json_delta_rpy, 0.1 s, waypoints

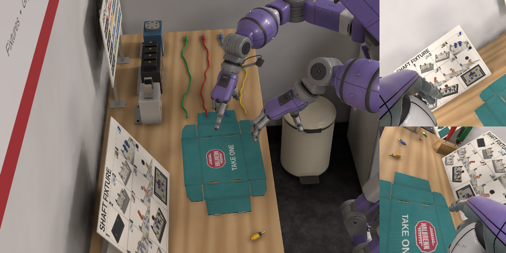R 544 -122 128, -1 -1 -100, 56 83 -1, 96, tips 13 -29 115, 24 130 110, 6 35 100, -9 33 101. L 437 202 349, 0 0 -100, -100 0 0, 96, tips 15 12 123, 21 -106 124, 4 -106 125, -13 -107 122. Base. Camera 659 1388 1498, 0 -73 -68, -100 5 -6

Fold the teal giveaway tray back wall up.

{"right": {"position": {"x": 12.5, "y": 62.8, "z": -67.2}, "rotation": {"roll": -1.4, "pitch": 0.7, "yaw": 5.8}, "grip": 0.98, "thumb": {"thumb_x": 0.0, "thumb_y": -0.2, "thumb_z": -0.1}, "index": {"index_x": 0.1, "index_y": 0.4, "index_z": -0.3}, "middle": {"middle_x": -0.2, "middle_y": -7.5, "middle_z": -16.4}, "ring": {"ring_x": 1.5, "ring_y": -10.0, "ring_z": -16.9}}, "left": {"position": {"x": -0.3, "y": 0.2, "z": 0.1}, "rotation": {"roll": 0.0, "pitch": 0.2, "yaw": 0.1}}, "base": {"forward": 0.3, "left": 0.3, "turn_left": 0.0}}
